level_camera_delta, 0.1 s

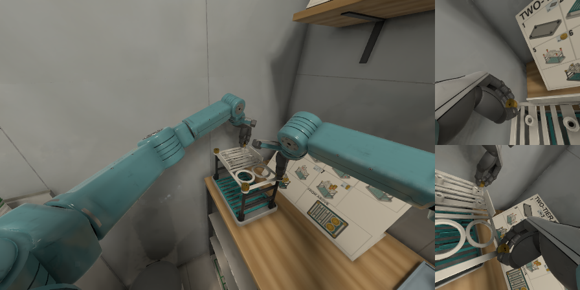R 211 324 382, 0 100 0, 48 0 88, 17, tips 14 30 124, 24 62 125, 6 62 125. L 121 323 594, -1 100 0, -54 -1 -84, 17, tips 15 -31 124, 24 -62 125, 6 -63 125. Base. Head 34 29. Camera 509, 0 49 87, 100 0 0

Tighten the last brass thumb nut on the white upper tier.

R500499500500534500485t502518494i499492497m500492497 L500500500501534499485t501484496i499507498m500508497 B500500500
